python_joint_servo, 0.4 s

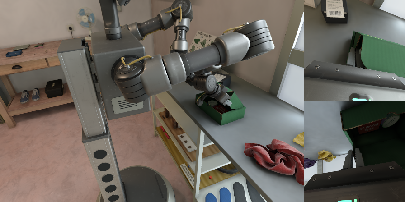R joints 106 12 -124 129 -72 -49 24, 532 -133 127, 70 8 -71, -9 100 2, 9. L joints 114 -14 -130 124 -76 -33 58, 509 72 129, 70 8 -71, 14 -99 2, 1. Torso joints 726. Base. Camera -10 -798 654, 20 83 -53, 96 -28 -7
right.servo_j([1.857, 0.207, -2.165, 2.256, -1.256, -0.847, 0.420])
right.gripper.move(0.009)
left.servo_j([1.988, -0.238, -2.275, 2.167, -1.320, -0.569, 1.013])
left.gripper.move(0.001)
torso.move(0.726)
base.move(0.000, 0.000, 0.000)

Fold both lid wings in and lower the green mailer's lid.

right.servo_j([1.859, 0.188, -2.182, 2.257, -1.260, -0.862, 0.448])
right.gripper.move(0.018)
left.servo_j([1.983, -0.264, -2.288, 2.163, -1.336, -0.569, 1.046])
left.gripper.move(0.000)
